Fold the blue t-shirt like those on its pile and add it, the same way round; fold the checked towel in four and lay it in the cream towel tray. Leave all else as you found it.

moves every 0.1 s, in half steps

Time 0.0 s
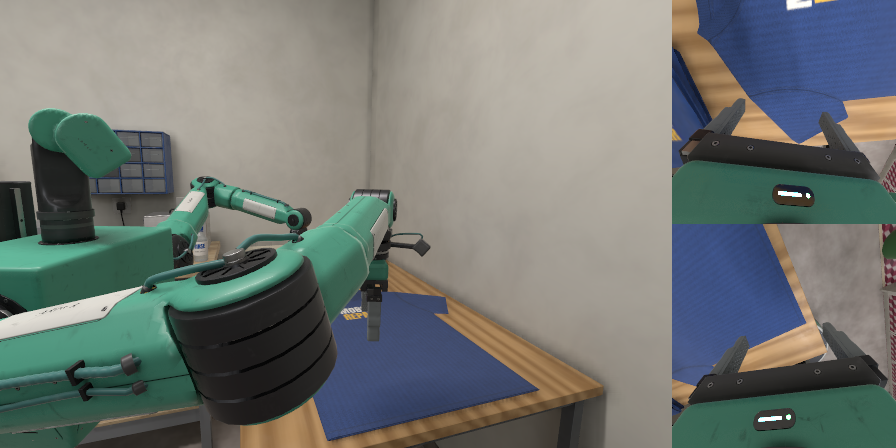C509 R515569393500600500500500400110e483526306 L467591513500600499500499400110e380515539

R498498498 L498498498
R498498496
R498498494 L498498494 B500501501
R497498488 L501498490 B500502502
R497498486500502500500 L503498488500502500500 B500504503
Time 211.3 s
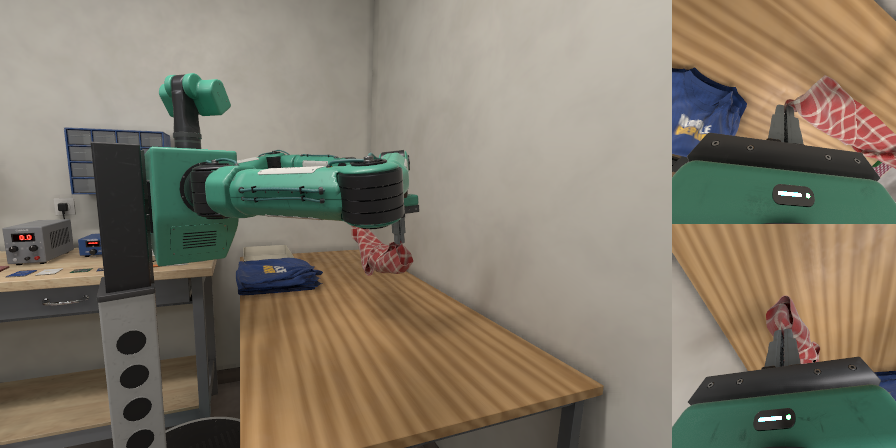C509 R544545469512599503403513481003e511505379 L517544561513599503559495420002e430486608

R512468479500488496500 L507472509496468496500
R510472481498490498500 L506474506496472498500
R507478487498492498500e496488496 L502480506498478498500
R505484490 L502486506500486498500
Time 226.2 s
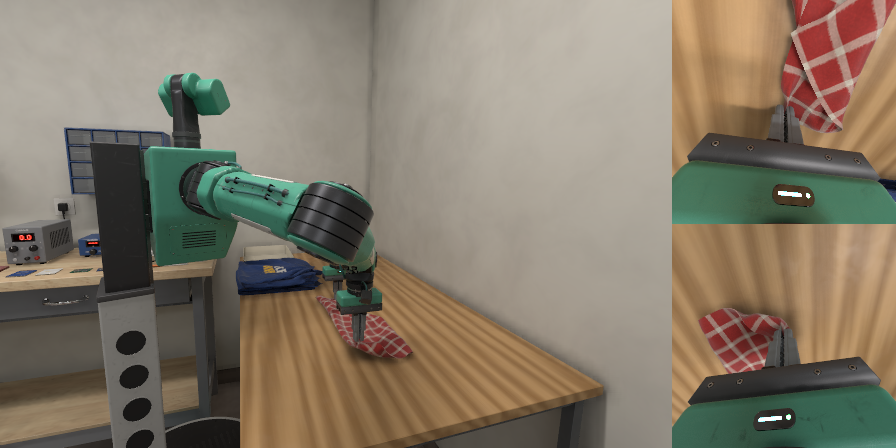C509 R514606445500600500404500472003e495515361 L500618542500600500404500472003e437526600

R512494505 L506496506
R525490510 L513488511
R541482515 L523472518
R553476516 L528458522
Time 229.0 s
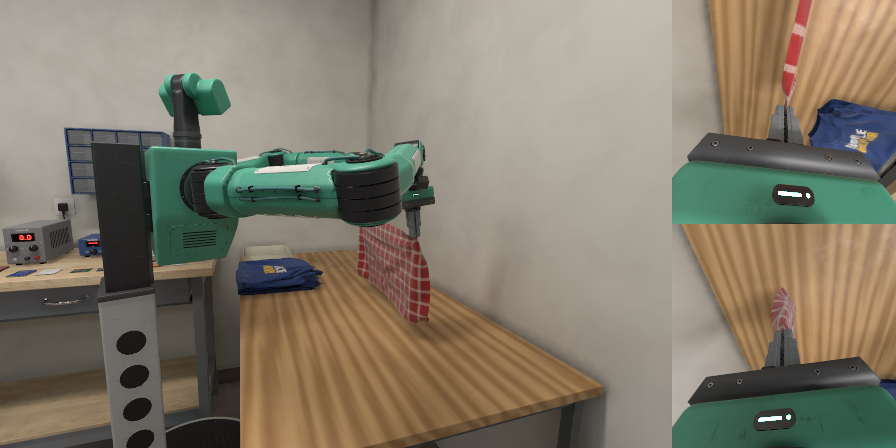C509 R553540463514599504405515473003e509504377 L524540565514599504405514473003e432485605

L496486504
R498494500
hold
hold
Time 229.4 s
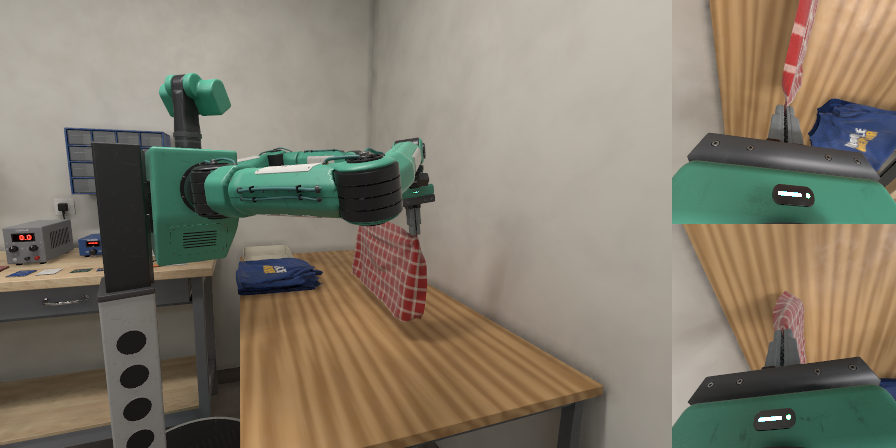C509 R553539464514599504405515473003e510504377 L524538565514599504405514473003e432485605

hold
hold
hold
hold
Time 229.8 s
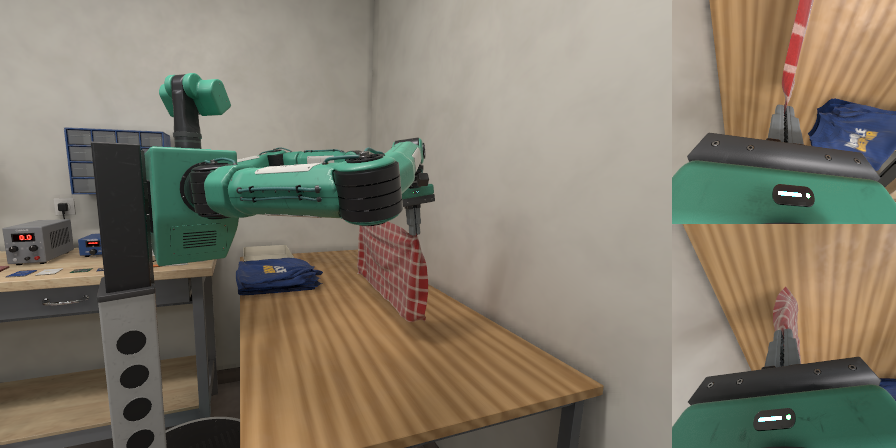C509 R553539464514599504405515473003e510504377 L524539565514599504405514473003e432485605

hold
hold
hold
hold
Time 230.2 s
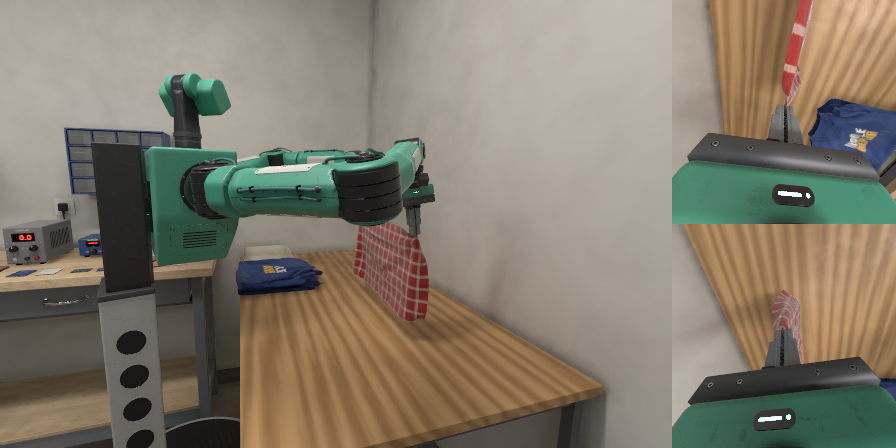C509 R553539464514599504405515472003e510504377 L524539565514599504405514473003e432485605

hold
hold
hold
hold
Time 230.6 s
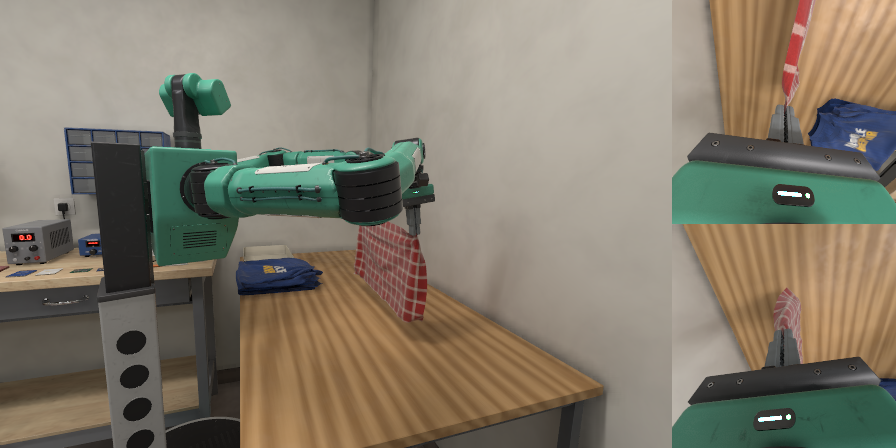C509 R553539464514599504405515472003e510504377 L524539565514599504405514473003e432485605

hold
hold
hold
hold
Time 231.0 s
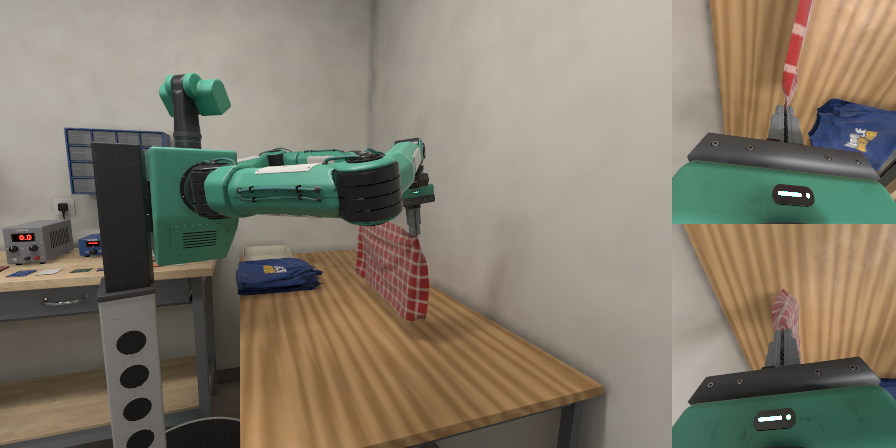C509 R553539464514599504405515473003e510504377 L524539565514599504405514473003e432485605

hold
hold
hold
hold
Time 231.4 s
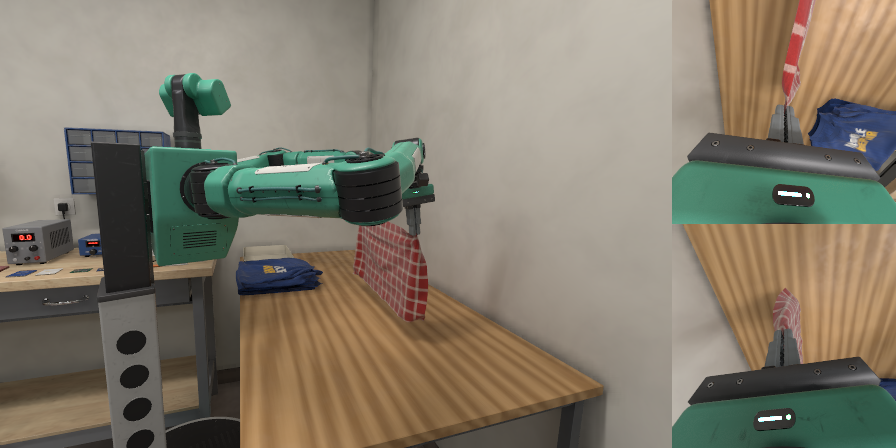C509 R553539464514599504405515473003e510504377 L524539565514599504405514473003e432485605

hold
hold
hold
hold
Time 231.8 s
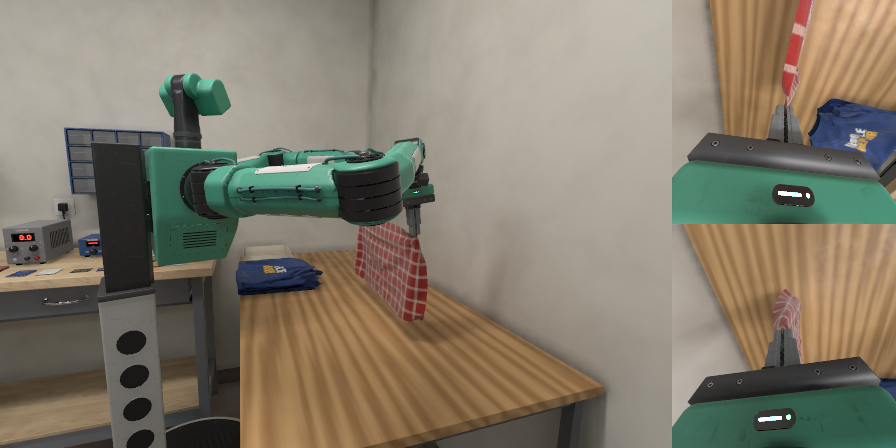C509 R553539464514599504405515473003e510504377 L524539565514599504405514473003e432485605

hold
hold
hold
hold
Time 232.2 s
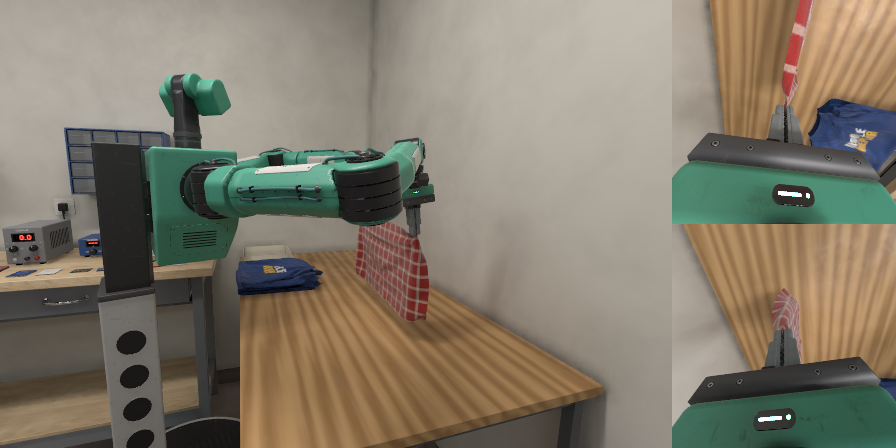C509 R553539464514599504405515472003e510504377 L524539565514599504405514473003e432485605

hold
hold
hold
hold
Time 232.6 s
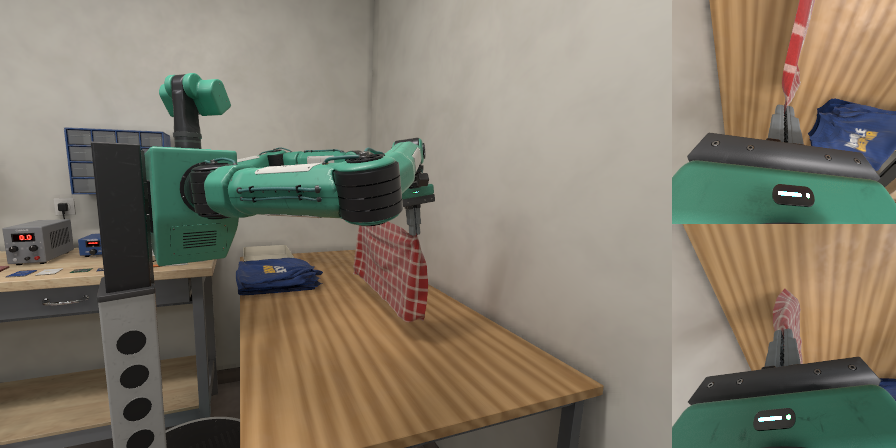C509 R553539464514599504405515472003e510504377 L524539565514599504405514473003e432485605

hold
hold
hold
hold
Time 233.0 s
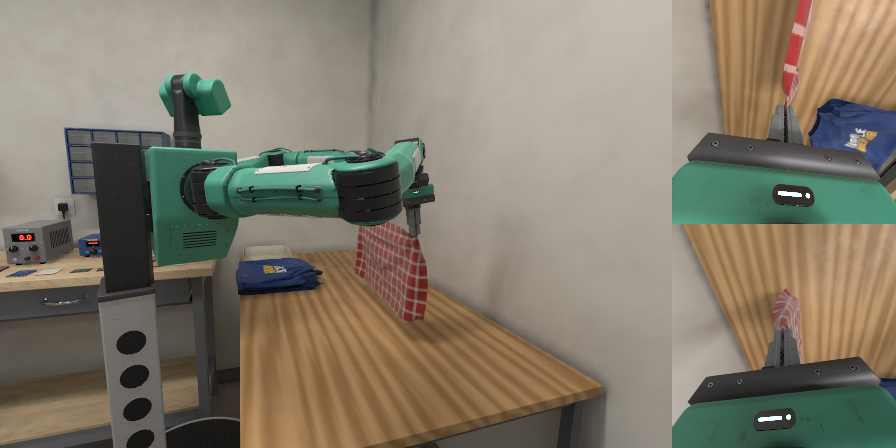C509 R553539464514599504405515473003e510504377 L524539565514599504405514473003e432485605

hold
hold
hold
hold
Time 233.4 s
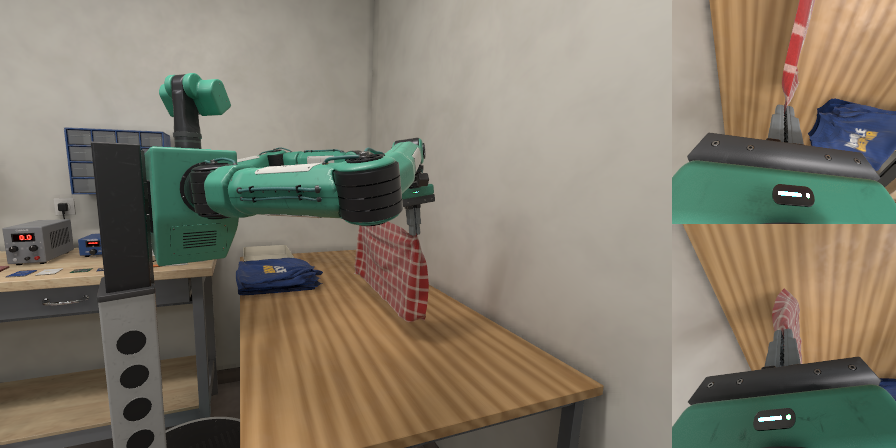C509 R553539464514599504405515473003e510504377 L524539565514599504405514473003e432485605

hold
hold
hold
hold
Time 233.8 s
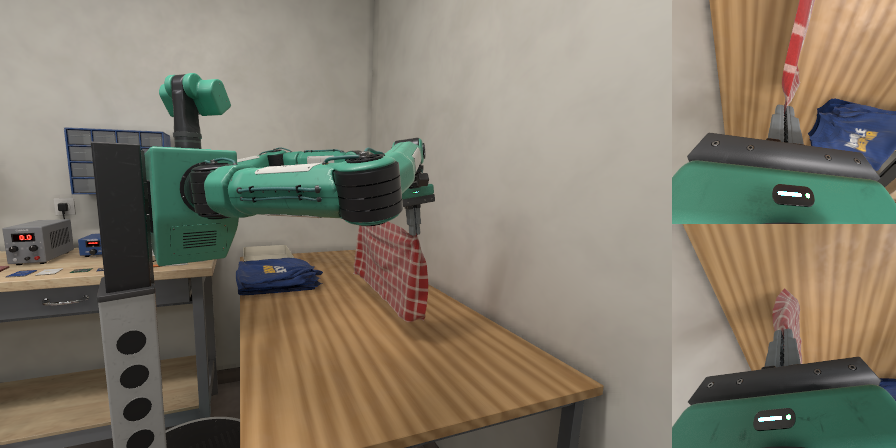C509 R553539464514599504405515472003e510504377 L524539565514599504405514473003e432485605

hold
hold
hold
R510498503500500498500 L510500505500500498500
R523498508500500496500 L523502508502500496500
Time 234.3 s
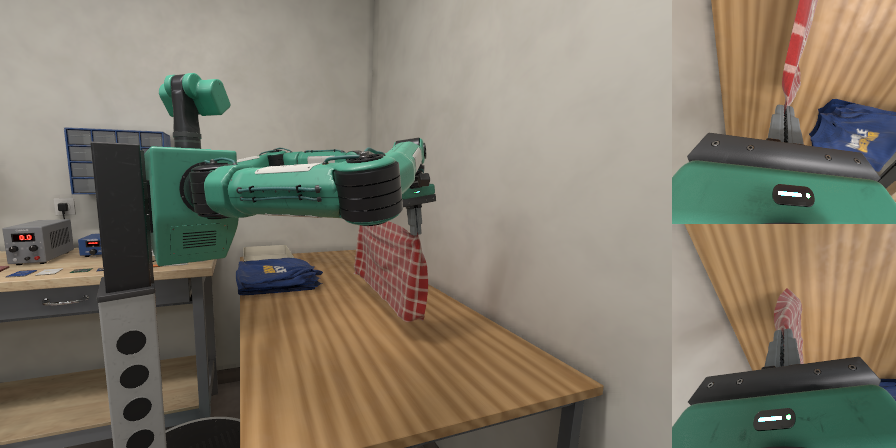C509 R555539464515599504405515473003e510504378 L526539566515599504405515473003e433485605

R539502511500500496500 L537508511502500496500
R549504514502500494500 L547512514502500494500
R553508514502500494500e514494523 L553514514503500492500
R553510512503500492500e514496523 L553516514503500492500
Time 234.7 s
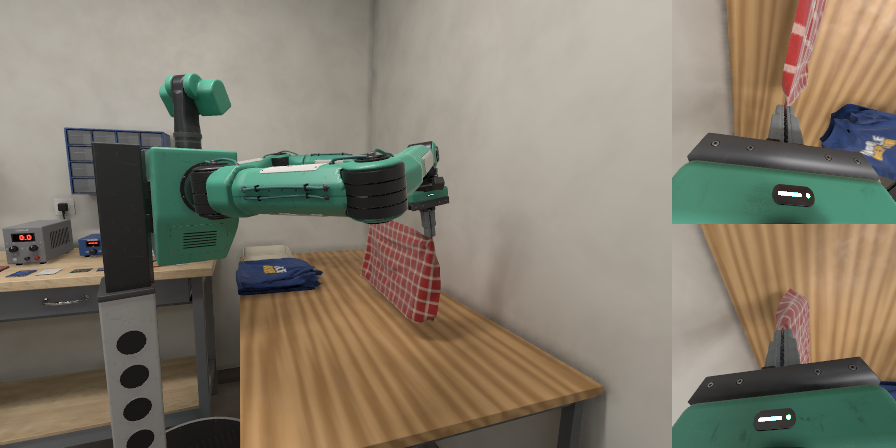C509 R566541467518598506406519473003e513504382 L537542568518598506406519473003e438488600

R549512512503500490500 L549520514503500490500
R543518511503500488500 L543528511503500488500
R524528506503500488500 L522536506503500490500
R498534500501500490500 L498540500503500492500e495516508
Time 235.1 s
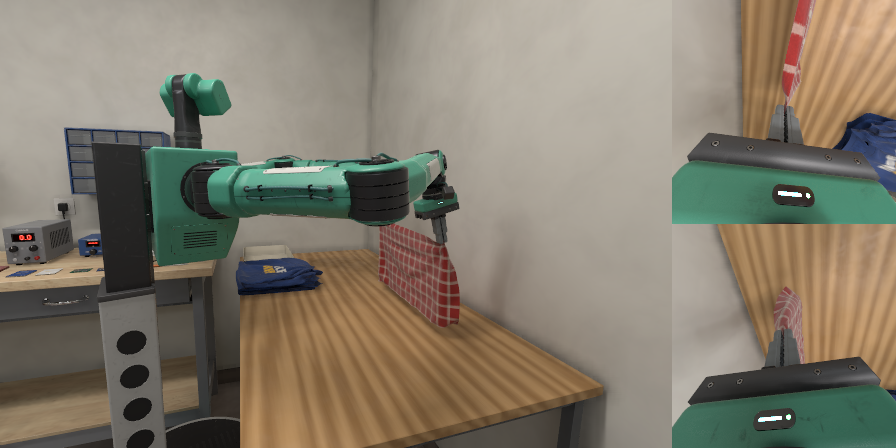C509 R574546468525596508407526473003e514505384 L544549570524597507407525473003e442493596

R473532492 L472538494502500494500
R455528488 L455530490
R447528486 L447528486
R449528486 L449526486
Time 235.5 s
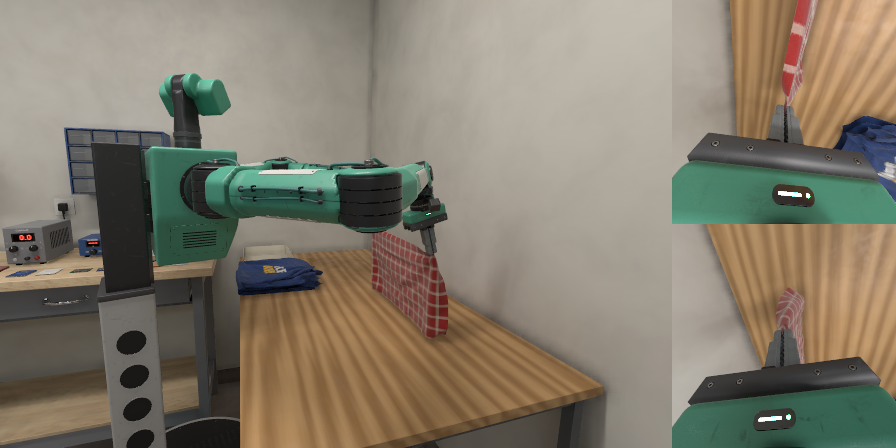C509 R565553466527596508408528473003e510507378 L536556567527596508408528474003e437494602

R451530486 L451528486
R451532486 L451530488
R451532486 L451534488e482508521
R453534488 L453536488e483506519
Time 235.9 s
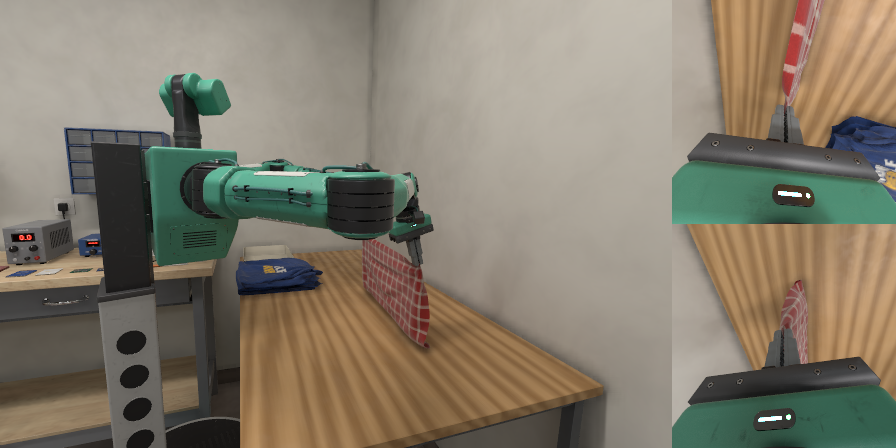C509 R555560463527596508408528473003e506509372 L526563564526596508408528474003e432496608

R455536488 L455536488
R457538487 L455538488
R459538489 L457538489
R457540489 L457538489
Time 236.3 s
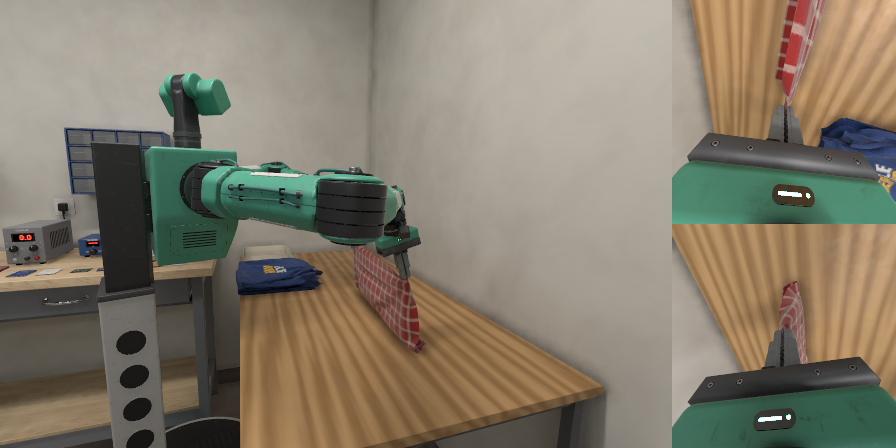C509 R546569461527596508408528473003e502510368 L517572562526596508408527474003e429498612

R457538489 L457538491
R457538489 L457540489
R459540489 L457540489
R459540487 L459538489e491516509
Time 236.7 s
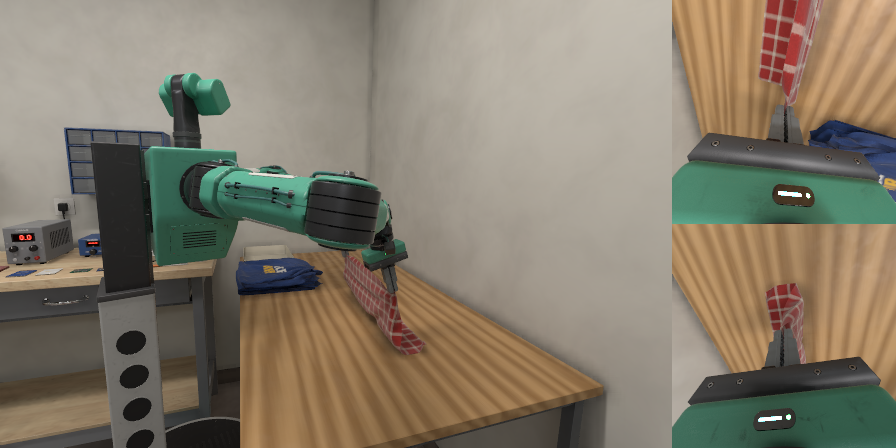C509 R537578458527596508408528473003e499512365 L508581559526596508408527474003e426502615

R457538489 L459538489e491514507
R455538488e491504491 L457538489e492516505
R457538489 L457536489e489518511
R457534489 L457532489e491518509
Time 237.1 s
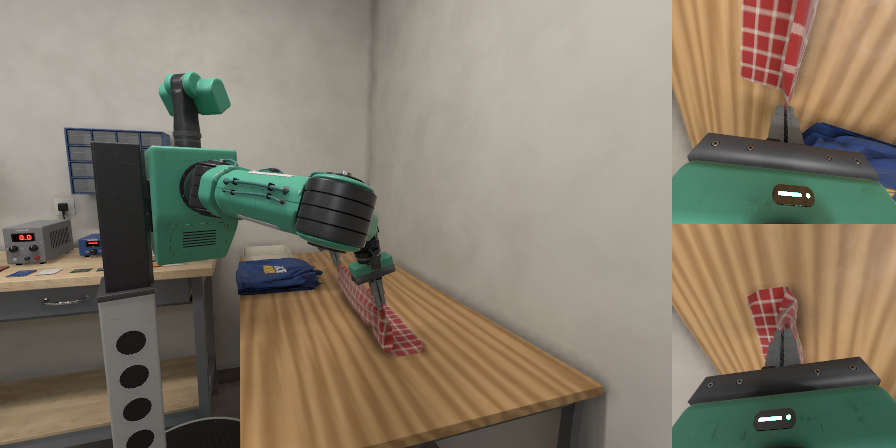C509 R528586456527596508408528473003e497512362 L499589557526596508407527474003e424505617

R453540488 L455538488e491522509
R455536486 L457536489e493518508
R457534487 L457532489
R455534486 L457532489
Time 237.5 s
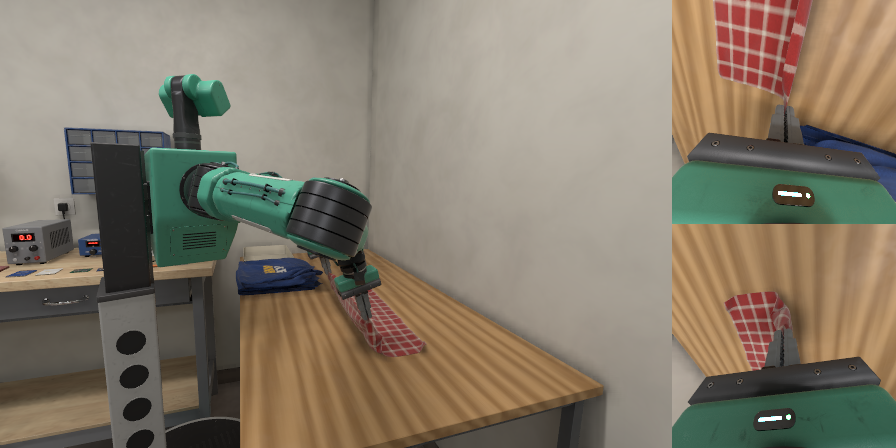C509 R519595453527596508408528473003e495514360 L490597554526596508408527474003e422509618

R455536488 L457534491
R455536488 L457534489
R455534486 L457530489
R453534486 L457532489
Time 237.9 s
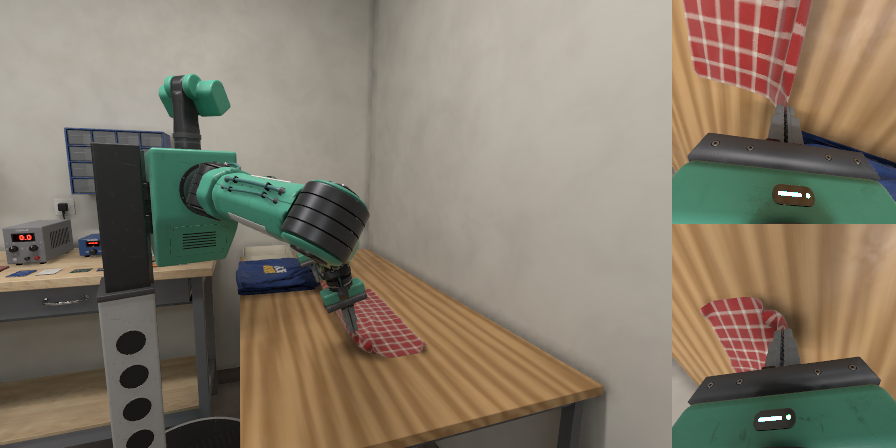C509 R510603450527596508408528473003e493515360 L481604552526596508407527474003e420514619

R453534486 L457532489
R455534488 L457530489
R457530489 L461526491
R463526491 L465524491e496512502
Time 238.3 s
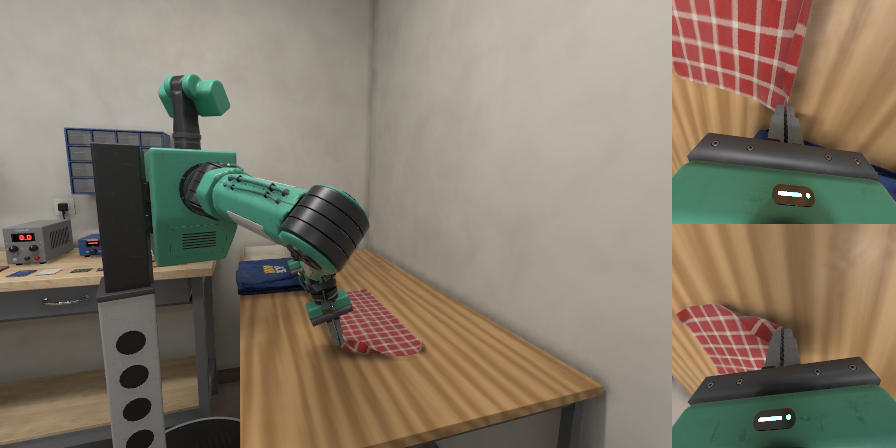C509 R500610447527596508408528473003e493517360 L473611549526596508407527474003e418519620

R471520492 L473518492
R480512494 L482510495
R488506497 L490504499
R494500500
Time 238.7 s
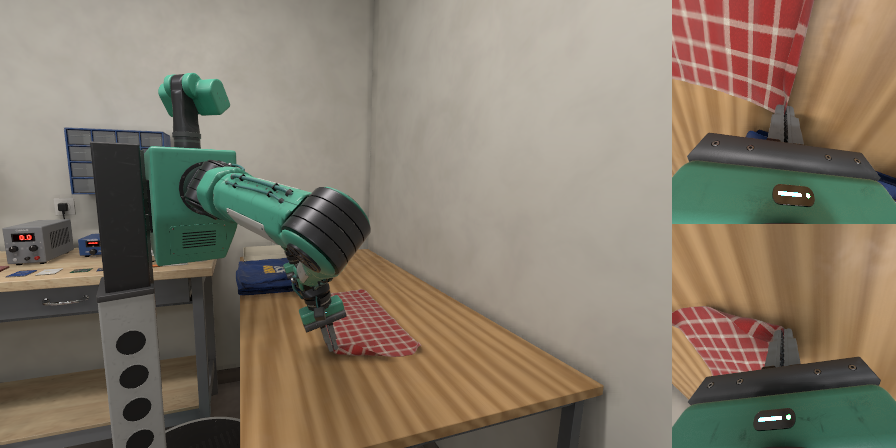C509 R497613446527596508408528473003e494518360 L470613548526596508407527474003e418521620

hold
hold
R498498500500500500522
hold
L498500500500500498500
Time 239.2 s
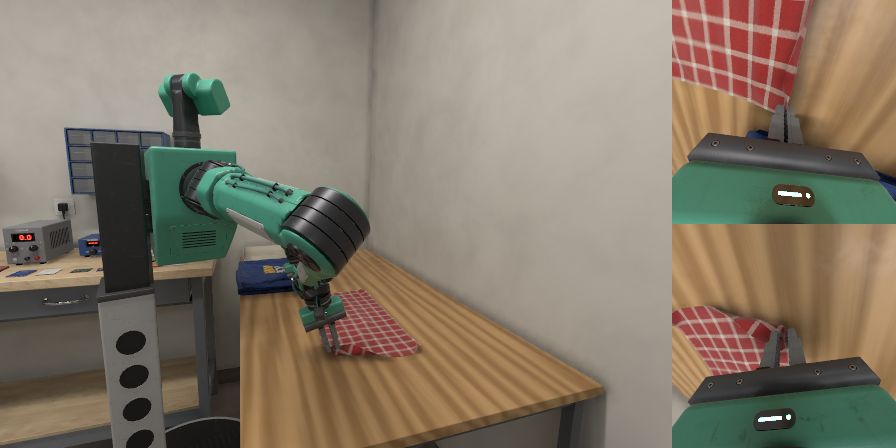C509 R497613446526596508408528473023e494518360 L470613548526596508407527474003e418521620

hold
hold
L496498500
hold
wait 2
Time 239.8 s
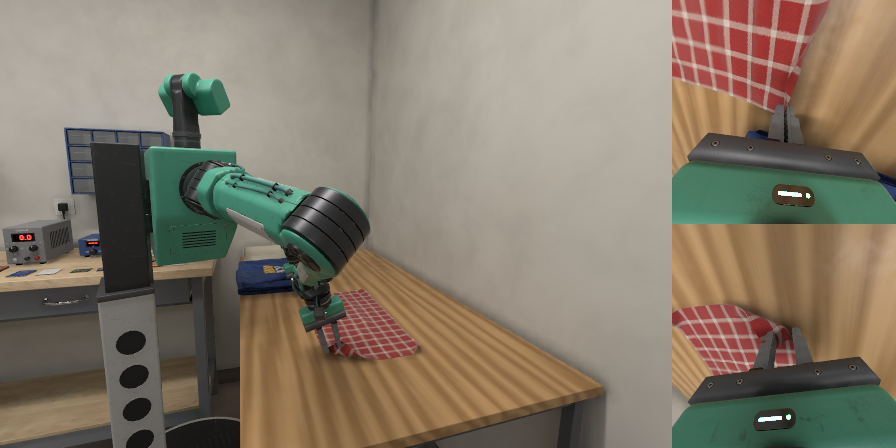C509 R497613446526596508408528473025e494518360 L470613548527596508408528474003e418521620

R494488498500500502500
R490476495500500504500
R490462495497502508500
R492456497495502514500
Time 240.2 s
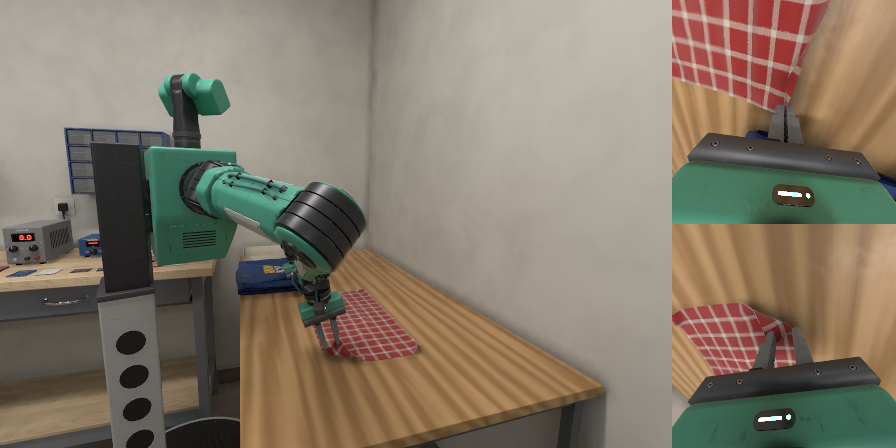C509 R496609445523597507407524473025e492516358 L470613548526596508408528474003e418521620

R501462510494500520500
R508474521492498525500
R512484529492500523500
R514490531494500520500
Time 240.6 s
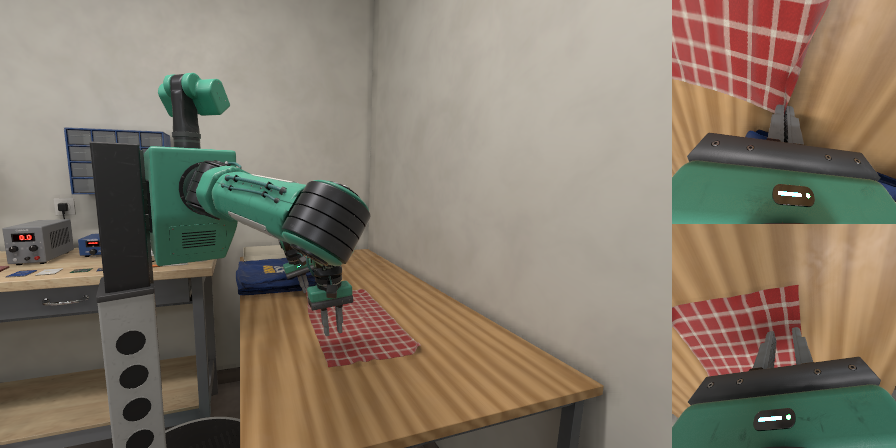C509 R497603448509600503404509472025e495515361 L470613548527596508408528474003e418521620

R512494525497500514500
R507496517497500508500
R501496508
hold
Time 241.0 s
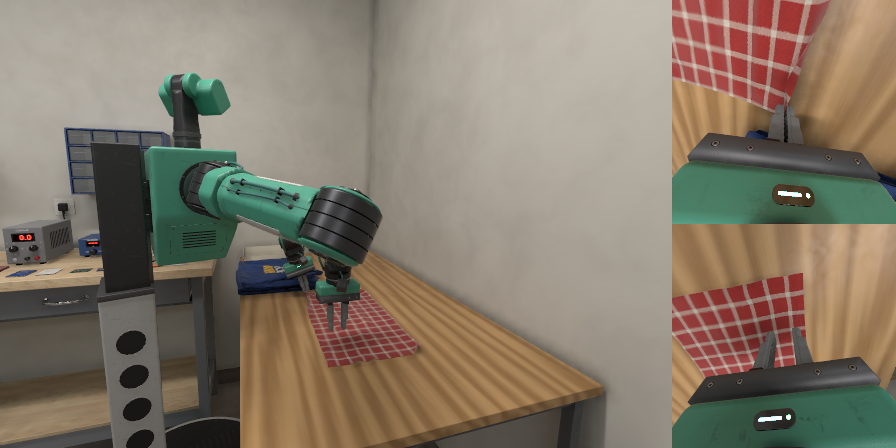C509 R500602453500600500404500472025e499517365 L470613548526596508408528474003e418521620

hold
R495500490500500500515
R494504477
R491508463
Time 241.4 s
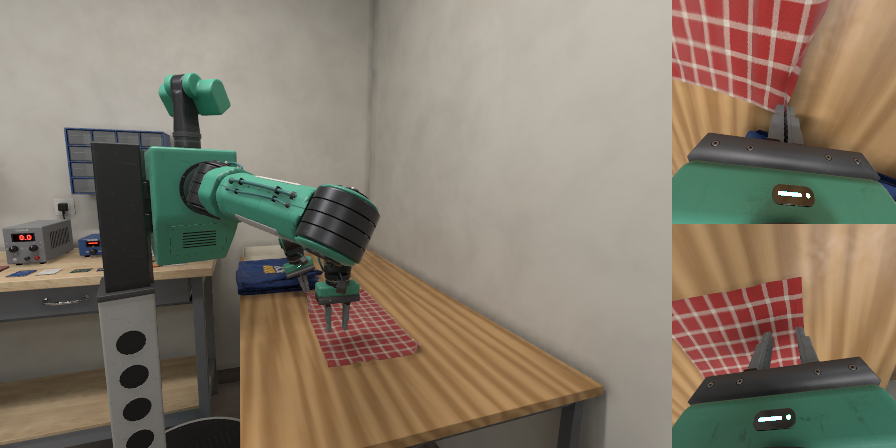C509 R500603451500600500404500472040e497516363 L470613548526596508408528474003e418521620

R489514455
R488520453
R487528457
R489534465
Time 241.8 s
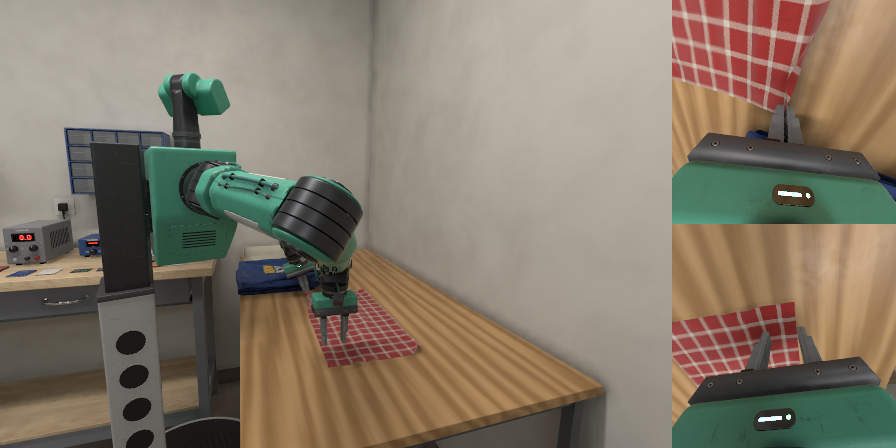C509 R497607441500600500404500472040e490513357 L470613548527596508408528474003e418521620

R492540473
R493540481
R495536490
R496528496
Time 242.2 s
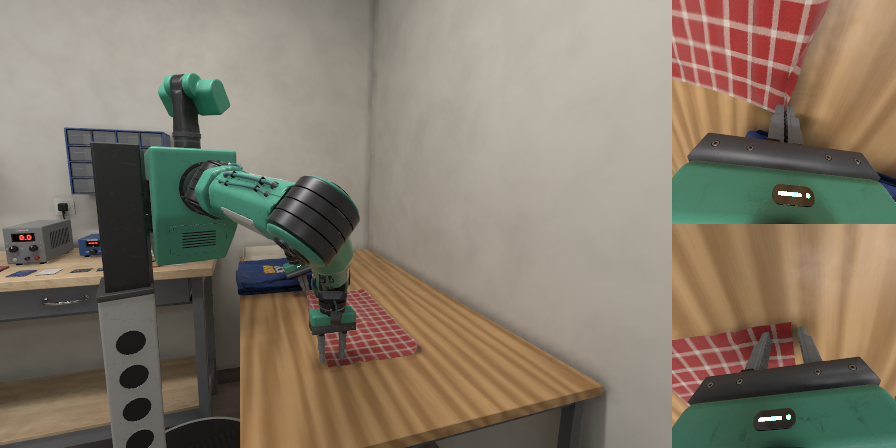C509 R496616437500600500404500472040e490514357 L470613548526596508408528474003e418521620

R496520500
hold
R496506500
hold
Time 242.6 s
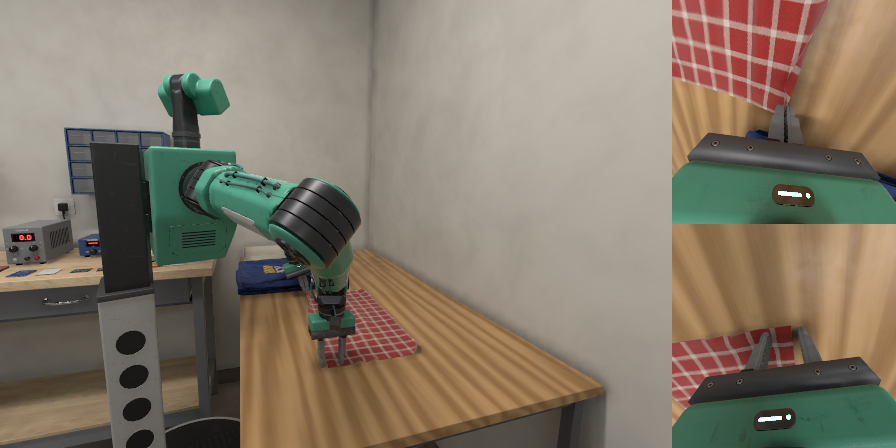C509 R496618437501600500404501472040e490515357 L470613548527596508408528474003e418521620

hold
R496506500500500502497
hold
R496506500500500502497
hold
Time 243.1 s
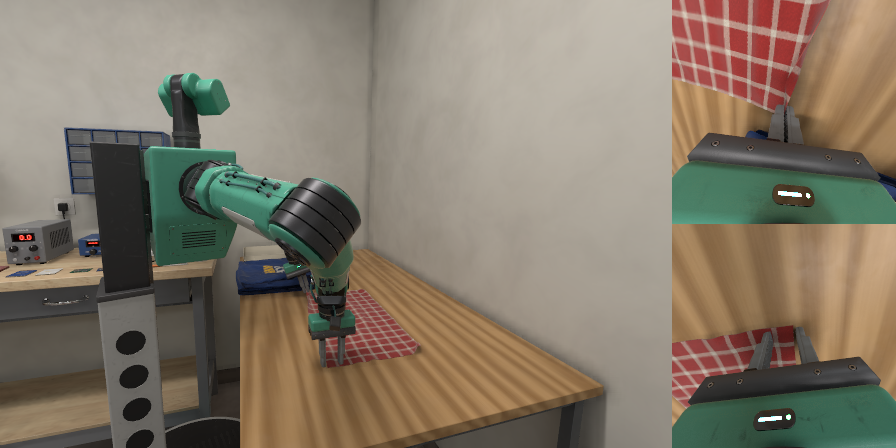C509 R497618437501600500404501472035e490515357 L470613548526596508408528474003e418521620

R494506500500500502497
hold
R494506500500500504497
hold
